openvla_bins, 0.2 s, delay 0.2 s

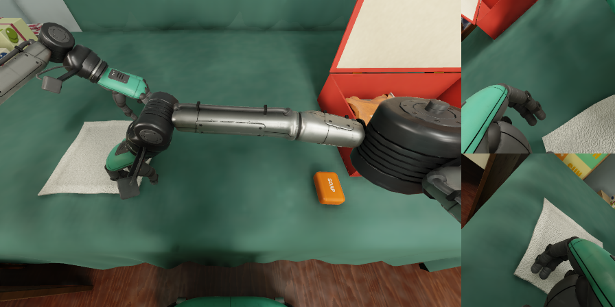R -211 63 425, 0 56 83, -100 -7 5, 42, tips 15 19 125, 23 75 125, 7 75 126, -10 40 66, -22 39 60. L -253 -111 526, 1 55 83, -100 5 -2, 42, tips 15 -18 124, 24 -75 126, 6 -76 125, -10 -40 66, -21 -39 60. Base. Head 0 27. Camera 438, 0 -56 -83

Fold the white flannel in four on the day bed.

116 131 131 128 126 125 112 128 128 128 128 128 128 128 128 128 128 128 128 128 128 128 128 130 133 128 131 132 112 128 128 128 128 128 128 128 128 128 128 128 128 128 128 128 128 128 128 128 128
